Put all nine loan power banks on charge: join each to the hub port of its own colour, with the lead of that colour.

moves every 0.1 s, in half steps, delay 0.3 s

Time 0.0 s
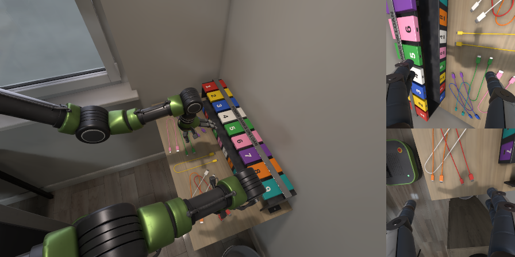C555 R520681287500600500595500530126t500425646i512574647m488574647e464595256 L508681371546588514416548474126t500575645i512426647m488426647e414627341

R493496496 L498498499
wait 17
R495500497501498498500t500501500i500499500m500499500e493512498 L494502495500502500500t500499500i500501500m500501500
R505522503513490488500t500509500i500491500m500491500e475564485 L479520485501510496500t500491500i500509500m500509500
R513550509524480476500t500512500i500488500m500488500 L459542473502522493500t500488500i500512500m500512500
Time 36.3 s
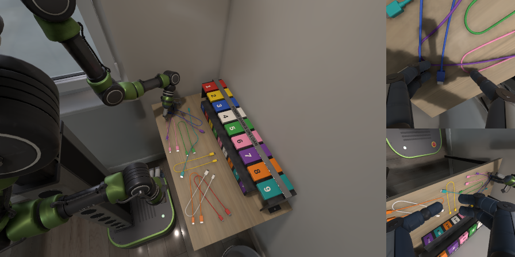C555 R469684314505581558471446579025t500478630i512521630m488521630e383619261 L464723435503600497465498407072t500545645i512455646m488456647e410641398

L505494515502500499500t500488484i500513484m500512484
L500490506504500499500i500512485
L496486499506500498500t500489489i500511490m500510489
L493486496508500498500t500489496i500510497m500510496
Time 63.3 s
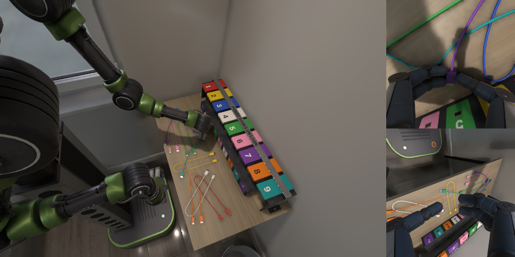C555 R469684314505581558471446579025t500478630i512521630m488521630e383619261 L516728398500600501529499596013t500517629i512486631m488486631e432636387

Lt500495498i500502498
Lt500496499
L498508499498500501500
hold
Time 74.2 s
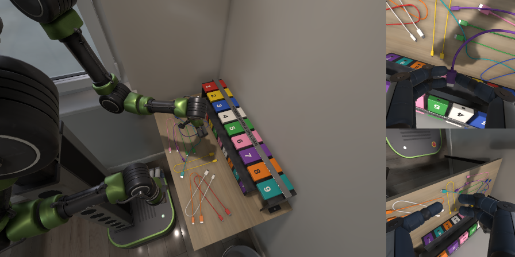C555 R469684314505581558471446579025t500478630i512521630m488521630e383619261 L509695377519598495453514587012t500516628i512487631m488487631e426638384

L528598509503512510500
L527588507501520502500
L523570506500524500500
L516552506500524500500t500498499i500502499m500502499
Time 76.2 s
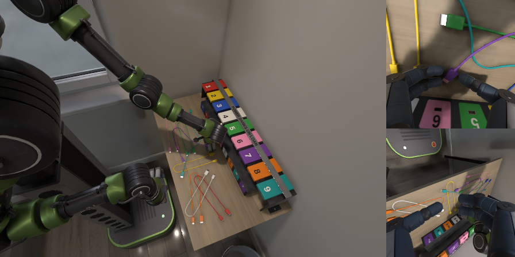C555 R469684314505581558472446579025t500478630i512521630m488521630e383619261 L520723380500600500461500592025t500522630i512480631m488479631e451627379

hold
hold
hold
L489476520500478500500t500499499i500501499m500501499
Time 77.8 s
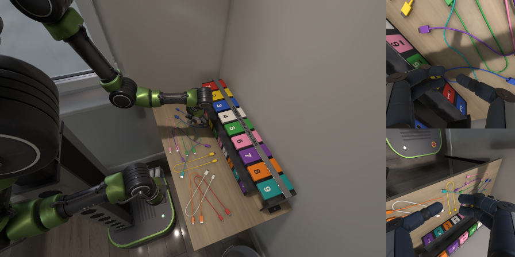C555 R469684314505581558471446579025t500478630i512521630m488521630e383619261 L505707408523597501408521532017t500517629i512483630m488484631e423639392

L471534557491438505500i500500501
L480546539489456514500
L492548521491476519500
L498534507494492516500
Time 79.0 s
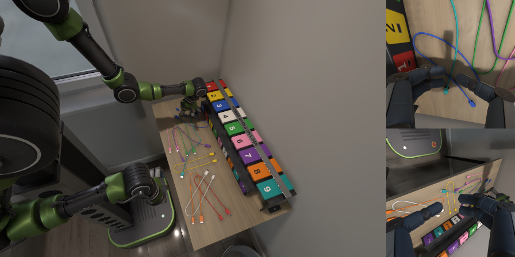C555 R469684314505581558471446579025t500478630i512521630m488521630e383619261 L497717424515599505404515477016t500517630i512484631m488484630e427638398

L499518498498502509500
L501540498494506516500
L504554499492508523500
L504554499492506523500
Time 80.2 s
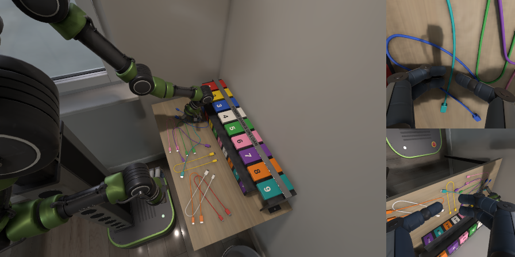C555 R469684314505581558471446579025t500478630i512521630m488521630e383619261 L497728423500600501402500481012t500515628i512486631m488485630e444630403

Lt500497501i500505500m500505500
Lt500497501i500505500m500505500
Lt500497501i500505500m500505500
Lt500497501i500505500m500505500
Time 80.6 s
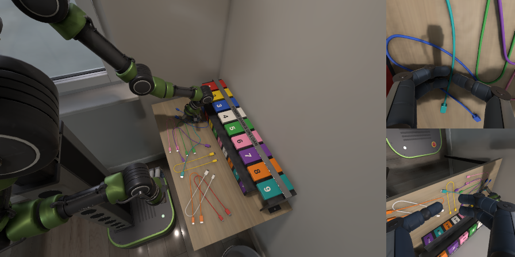C555 R469684314505581558471446579025t500478630i512521630m488521630e383619261 L498728423500600500402500481002t500510628i512492630m488491630e444630403

Lt500497501i500505500m500505500
Lt500496501i500505500m500505500
Lt500499500i500502499m500502499
Lt500496498i500504497m500503497
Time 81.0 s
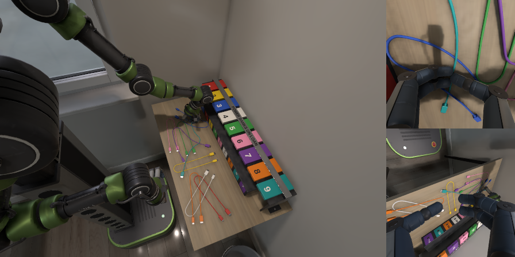C555 R469684314505581558471446579025t500478630i512521630m488521630e383619261 L498728423500600501402500481000t500508629i512496631m488495631e443630403

Lt500495497m500504497
hold
Li500504498
hold
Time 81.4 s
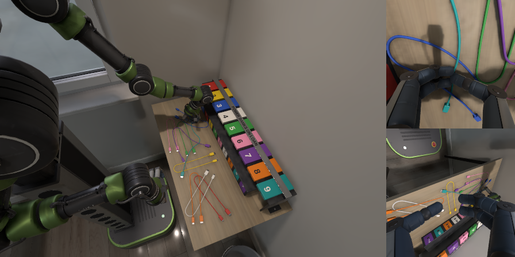C555 R469684314505581558471446579025t500478630i512521630m488521630e383619261 L497728423500600500402500481000t500507629i512497631m488496631e443630403

Lt500496499
hold
hold
hold
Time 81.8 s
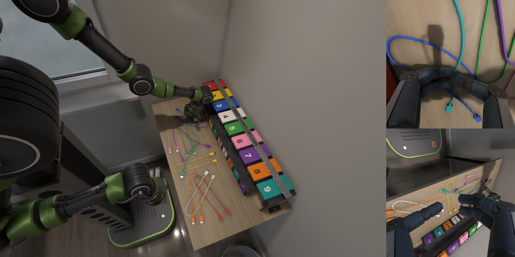C555 R469684314505581558471446579025t500478630i512521630m488521630e383619261 L498728423500600501402500481000t500507628i512497631m488496631e443630403

hold
hold
L498496501
L498486501496500499500
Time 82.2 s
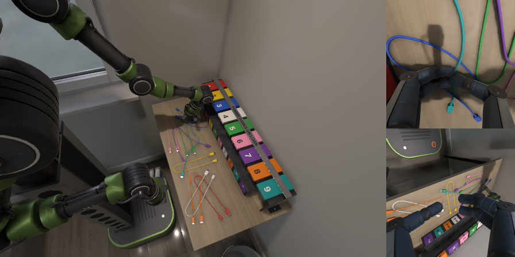C555 R469684314505581558471446579025t500478630i512521630m488521630e383619261 L497728423500600500402500481000t500507628i512497631m488497631e443630403

L499474502478500496500
L501466502460500493500
L501464504447500489500
L501464502440500488500
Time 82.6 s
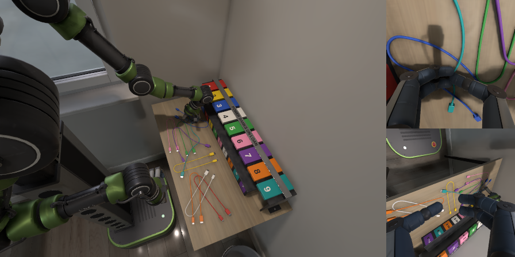C555 R469684314505581558472446579025t500478630i512521630m488521630e383619261 L498727423500600499402500481000t500507629i512497631m488496631e442631404

L505466496440502488500
L513466488443502490500
L517464474450504492500
L522464462460506493500
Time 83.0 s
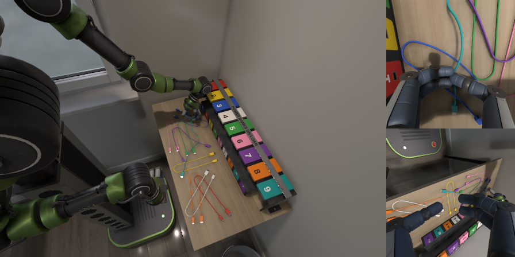C555 R469684314505581558471446579025t500478630i512521630m488521630e383619261 L498721423506594468402500481000t500507629i512497631m488497631e444628412

L524470453476506495500
L523480451489506497500
L517490466
L509494483
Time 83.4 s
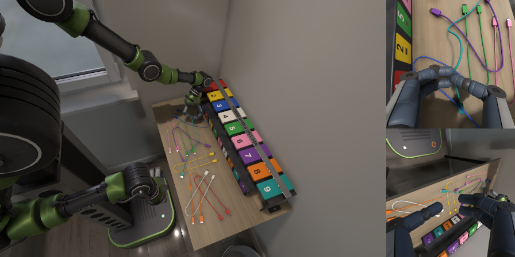C555 R469684314505581558472446579025t500478630i512521630m488521630e383619261 L502715418509581442401500484000t500507629i512497631m488497631e452622418

hold
hold
hold
L496502499509496495500
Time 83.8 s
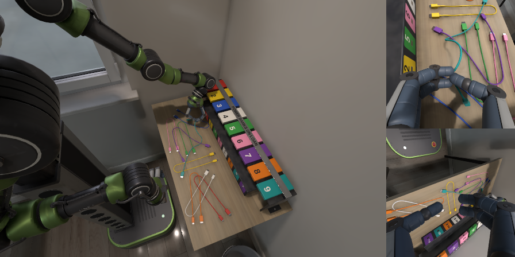C555 R469684314505581558471446579025t500478630i512521630m488521630e383619261 L505713412509579439401500486000t500507629i512497631m488497631e453621416

L496500499510494493500
hold
hold
hold
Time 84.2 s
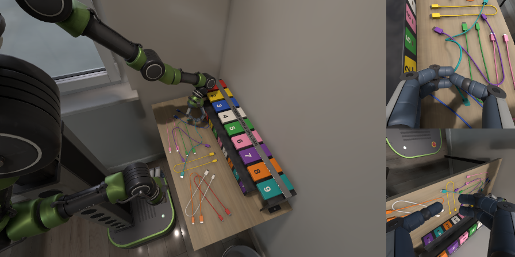C555 R469684314505581558472446579025t500478630i512521630m488521630e383619261 L505714413510580441401502485000t500507629i512497631m488497631e449625414

hold
hold
hold
hold
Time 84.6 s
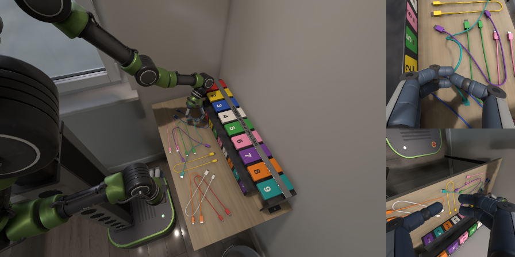C555 R469684314505581558471446579025t500478630i512521630m488521630e383619261 L504713412513581443401504484000t500507629i512497631m488497631e447626413

L497508497516494499500
L496518495532488497500
L494518493542482494500
L489506493543480491500
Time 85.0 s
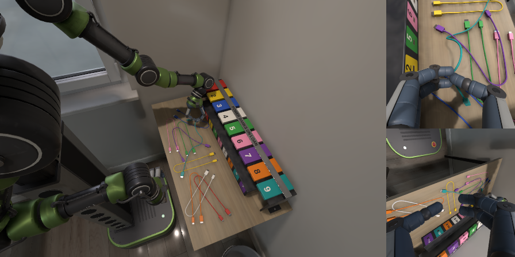C555 R469684314505581558471446579025t500478630i512521630m488521630e383619261 L505713413513581443401504483000t500507629i512497631m488497631e446627412

L486494494543478489500
L481482493540476488500
L477470492537474485500
L469462494535472485500
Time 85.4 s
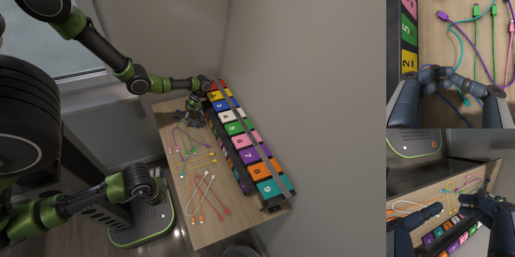C555 R469684314505581558471446579025t500478630i512521630m488521630e383619261 L504716412520592467404512475000t500507629i512497631m488497631e432635402

L455472497527464494500
L440490503520454503500
L431516506510448514500
L428534509504450522500
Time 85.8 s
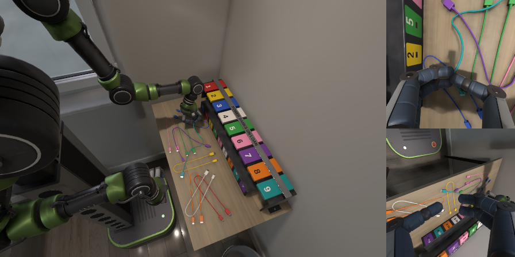C555 R469684314505581558471446579025t500478630i512521630m488521630e383619261 L500711412531595493410526464000t500506629i512497631m488497631e416640394

L441556511496462530500
L454570514490474536500
L466566512487482535500
L471554508488486529500
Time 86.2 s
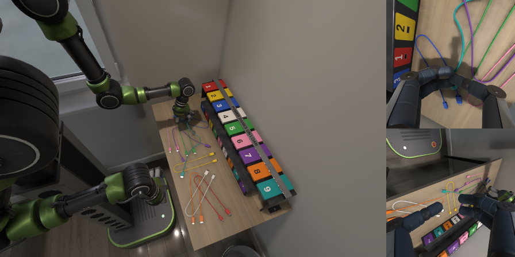C555 R469684314505581558471446579025t500478630i512521630m488521630e383619261 L488714413522597507423522441000t500506629i512497631m488497631e409641392

L480532504491492519500t500502499i500498499m500497499
Lt500512500i500487500m500487500
Lt500518501i500481500m500481500
Lt500517501i500481500m500481500
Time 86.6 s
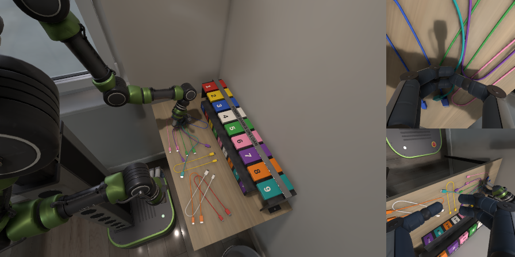C555 R469684314505581558471446579025t500478630i512521630m488521630e383619261 L481726415502600502427503431000t500507629i512497631m488497631e418640396

Lm500488500
Lm500494500
hold
L498496501
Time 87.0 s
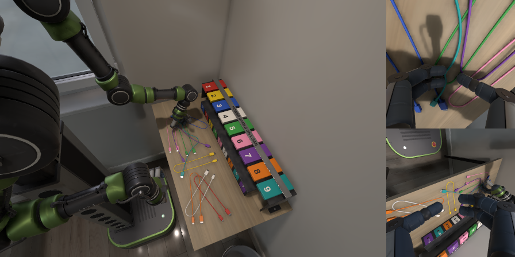C555 R469684314505581558471446579025t500478630i512521630m488521630e383619261 L480727415499600500428500431027t500523630i512480631m488479630e419639397

L498484499501500498500
L498470499503498495500
L498462499503496491500
L498458499506496486500
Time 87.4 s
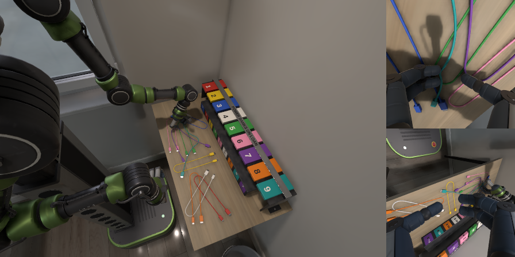C555 R469684314505581558471446579025t500478630i512521630m488521630e383619261 L481726415500600500428500431033t500526629i512476631m488476630e418640397

L498458499508496485500
L498458499508496485500
L498472499
L498486499
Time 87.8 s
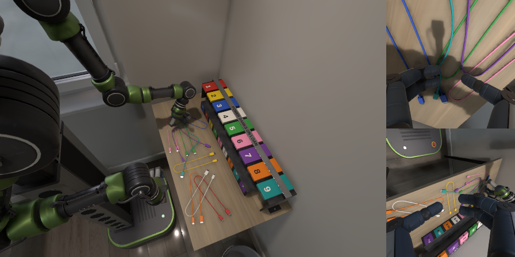C555 R469684314505581558471446579025t500478630i512521630m488521630e383619261 L480720415506600503429506429033t500526629i512476631m488476630e411641394

L500496500499500498500
hold
hold
hold
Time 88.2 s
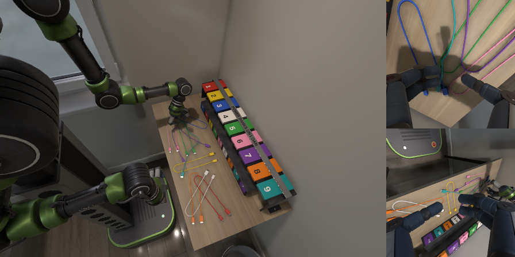C555 R469684314505581558471446579025t500478630i512521630m488521630e383619261 L480715415511599506431512429033t500526629i512476631m488476630e408641392

hold
L519494507499480502500t500495500i500505500m500505500
L539490513495462506500
L556494521491450511500t500495500i500505500
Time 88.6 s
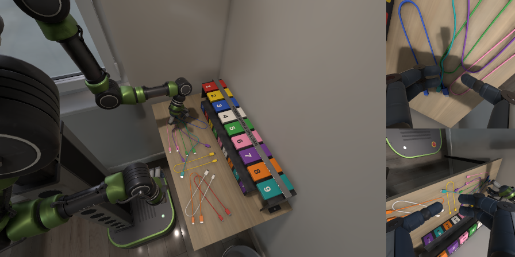C555 R469684314505581558471446579025t500478630i512521630m488521630e383619261 L480715415511599506431512429033t500526629i512476631m488476630e408641392

L558504520488452516500t500495500i500505500m500505500
L554512520489464514500t500499500i500501500m500501500
L544516514492478509500t500497498i500502499m500502499
L526512509t500499500i500501500m500501500
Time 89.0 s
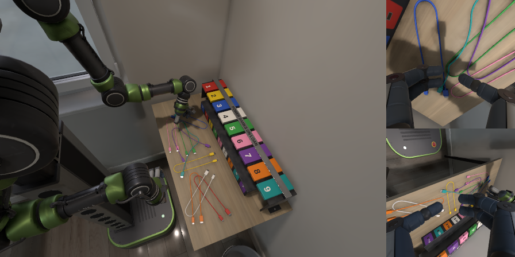C555 R469684314505581558471446579025t500478630i512521630m488521630e383619261 L488715418504600503450505413022t500520629i512481630m488481630e418640397

L509504503498496501500t500497499i500502499m500502499
Lt500496499i500503499m500503499
Lt500500501i500501500m500500501
Lt500499500i500502500m500501500
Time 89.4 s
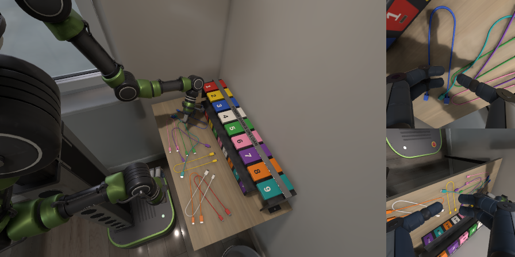C555 R469684314505581558472446579025t500478630i512521630m488521630e383619261 L494717420500600500459500409018t500518629i512483630m488483630e426637401

L500504500i500500501m500500501
L502520499t500500501
L503540497
L505552496
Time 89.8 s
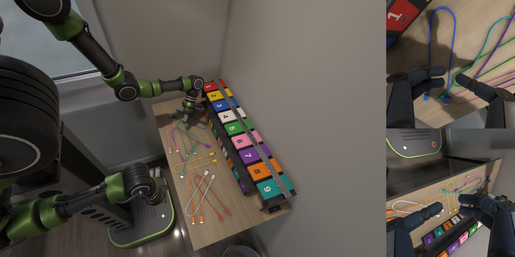C555 R469684314505581558471446579025t500478630i512521630m488521630e383619261 L494717420500600500459500409015t500516629i512484630m488484630e426637401

L505554496
L503544497
L501532498
L500516500
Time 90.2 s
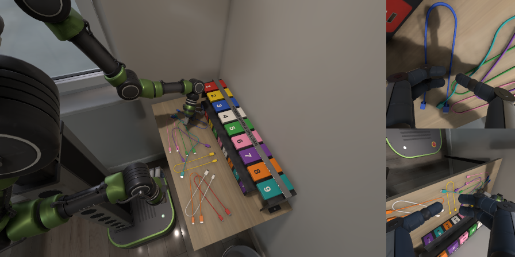C555 R469684314505581558471446579025t500478630i512521630m488521630e383619261 L495725419500600500459500409016t500517630i512484630m488484630e430636403

Lt500496500i500504500m500504500
L498508501i500505500m500505500
hold
Lt500497501i500505500m500505500
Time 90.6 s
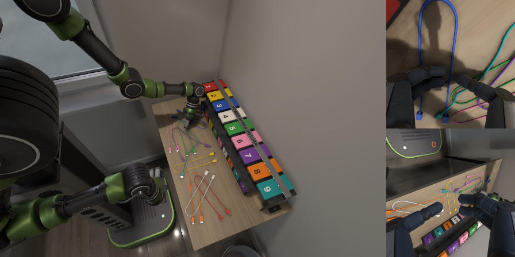C555 R469684314505581558471446579025t500478630i512521630m488521630e383619261 L495728419500600500459500409014t500515628i512485630m488484630e432635403

Lt500497502i500504501m500504501
Li500504501m500504501
Lt500497502i500504501m500504501
Lt500497501i500505500m500505500
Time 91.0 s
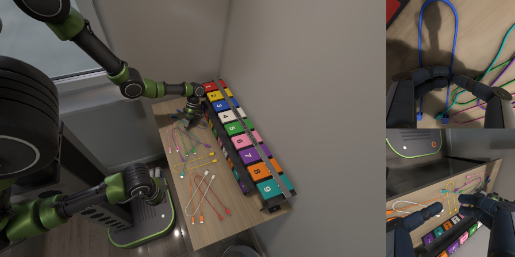C555 R469684314505581558471446579025t500478630i512521630m488521630e383619261 L496729419500600500459500409003t500511628i512490630m488490630e432635403

Lt500497501i500505500m500505500
Lt500497501i500505500m500505500
Lt500497501i500505500m500505500
Lt500496501
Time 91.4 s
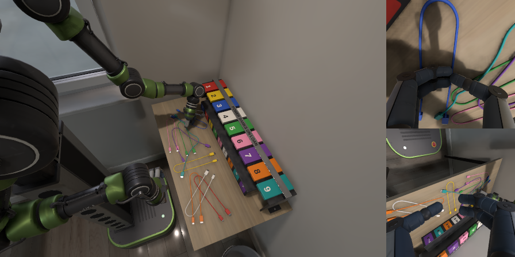C555 R469684314505581558471446579025t500478630i512521630m488521630e383619261 L496728419500600500459500409000t500507628i512495630m488495630e432635403

Lt500499500i500502499m500502499
Lt500496498i500504497m500504497
hold
hold
hold
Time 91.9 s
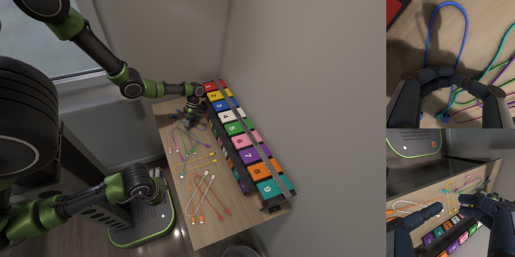C555 R469684314505581558471446579025t500478630i512521630m488521630e383619261 L496728419500600500459500409000t500507629i512496631m488496631e432635403

hold
L498498501
L495488504
L484478509501500502500
L469472513501500504500
L458472519504502507500
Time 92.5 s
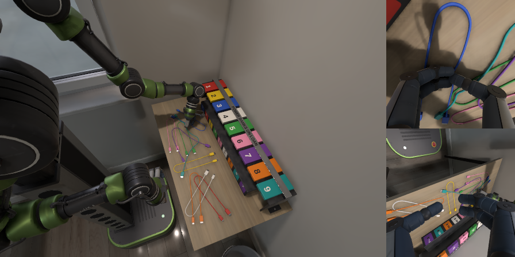C555 R469684314505581558471446579025t500478630i512521630m488521630e383619261 L495728419500600500459500409000t500506629i512497631m488496631e431636403

L454474522505506509500
L459474525505512511500
L467472529507516508500
L477468534510520497500
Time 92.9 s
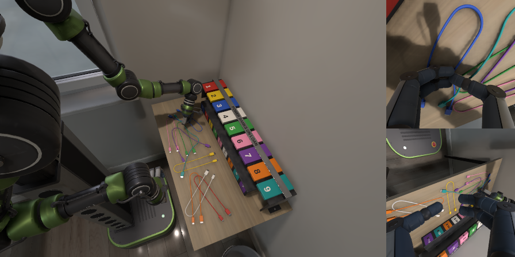C555 R469684314505581558471446579025t500478630i512521630m488521630e383619261 L489723422497600502458500409000t500506629i512497631m488497631e426637402

L485466536513522488500
L491474526511516486500
hold
hold
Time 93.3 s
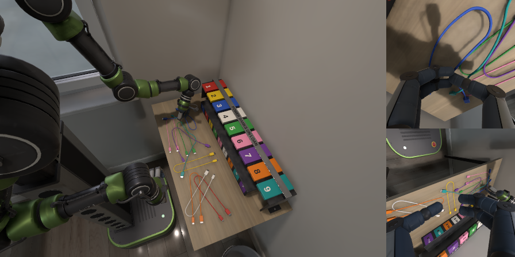C555 R469684314505581558472446579025t500478630i512521630m488521630e383619261 L485718428497600507448505415000t500506629i512497631m488497630e422639400

hold
hold
hold
hold
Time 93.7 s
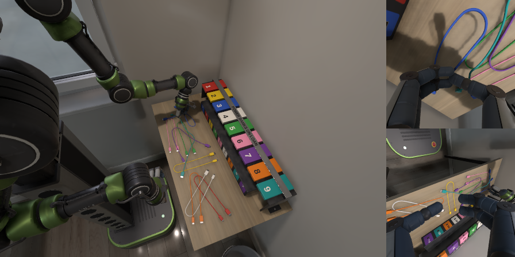C555 R469684314505581558471446579025t500478630i512521630m488521630e383619261 L484716430501600510446509417000t500506629i512497631m488497630e419639399

hold
L500500500
hold
hold
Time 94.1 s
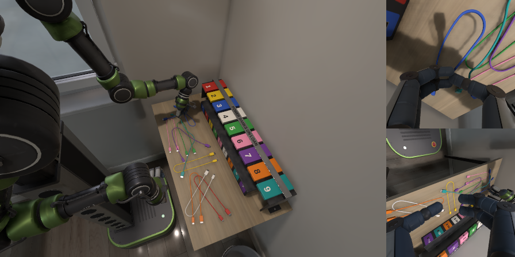C555 R469684314505581558471446579025t500478630i512521630m488521630e383619261 L484717430501600510446509417000t500506629i512497631m488497630e420639399

hold
L500482500500498487500
L504464501501496477500
L505452503502498470500
L507448504505500474500
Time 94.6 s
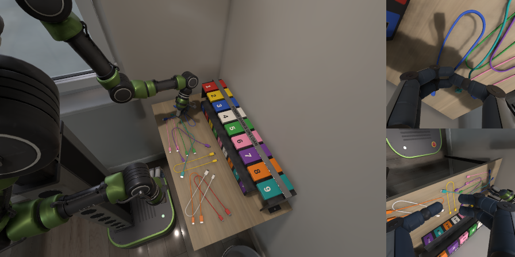C555 R469684314505581558471446579025t500478630i512521630m488521630e383619261 L485717430501600510446509417000t500506629i512497631m488497630e419639399

L507448504505504476500
L507450504506504477500
L506450505504506478500
L504450507504506478500
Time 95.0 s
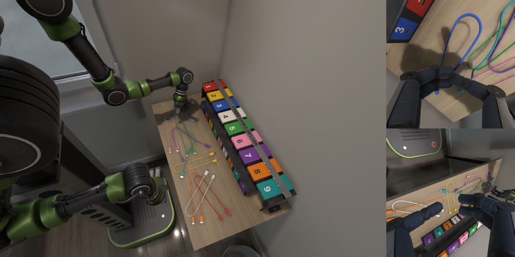C555 R469684314505581558471446579025t500478630i512521630m488521630e383619261 L486708431517598512449519416000t500506629i512497631m488497630e411641395

L502448508506508477500
L502452508505508480500
L501466504504504486500
hold
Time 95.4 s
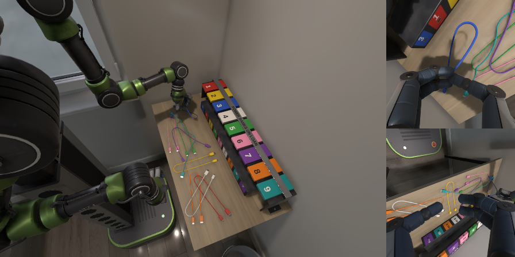C555 R469684314505581558471446579025t500478630i512521630m488521630e383619261 L488699432531594513449528419000t500506629i512497631m488497630e406641392

hold
hold
hold
hold
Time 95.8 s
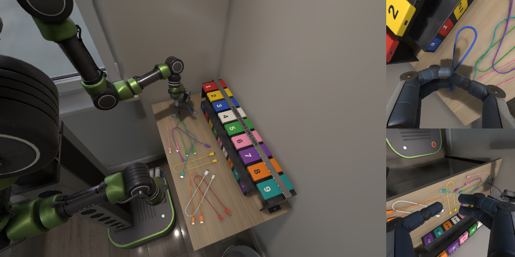C555 R469684314505581558471446579025t500478630i512521630m488521630e383619261 L488694432538591515449534421000t500506629i512497631m488497630e404641391

hold
hold
hold
hold
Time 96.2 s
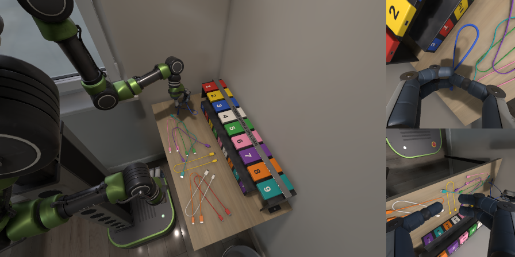C555 R469684314505581558471446579025t500478630i512521630m488521630e383619261 L488694433538591515449534421000t500506629i512497631m488497630e404641391

hold
L490512507501504502500
L479524514502510506500
L472534517510516512500
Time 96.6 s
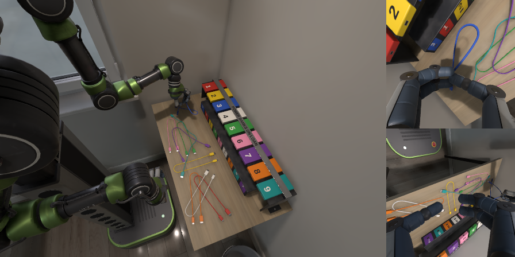C555 R469684314505581558471446579025t500478630i512521630m488521630e383619261 L488694433538591515449534421000t500506629i512497631m488497630e404641391

L473538516516520518500
L482542509516520520500
L489546505510518520500
L494548502501514518500
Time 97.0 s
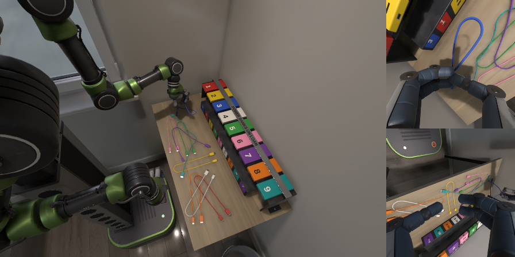C555 R469684314505581558471446579025t500478630i512521630m488521630e383619261 L485698435535592515443534425000t500506629i512497631m488497630e404641391

L496548501495510518500
L500548500492506517500
L502548499491506517500
L504550499491504517500
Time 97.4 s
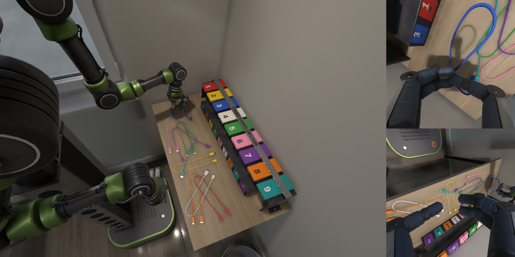C555 R469684314505581558471446579025t500478630i512521630m488521630e383619261 L483707436526595516432530433000t500505629i512497630m488497630e408641394

L506550498489504520500
L508550498487504520500
L510548497486504523500
L510546497487504520500
